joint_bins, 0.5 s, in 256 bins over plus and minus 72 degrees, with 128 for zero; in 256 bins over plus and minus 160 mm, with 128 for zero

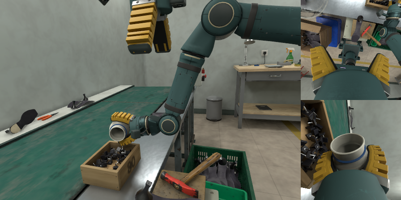R joints -5 71 -15 91 -3 -61 82, 753 -140 143, 98 8 -17, 16 7 98, 67. L joints -21 27 -1 96 -20 65 30, 532 70 402, 0 0 -100, 0 -100 0, 87. Torso joints 118. Camera 434 378 400, 33 -91 -25, -95 -32 -6

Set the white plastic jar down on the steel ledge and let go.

155 120 150 134 116 129 182 157 128 128 128 128 128 128 128 254 128
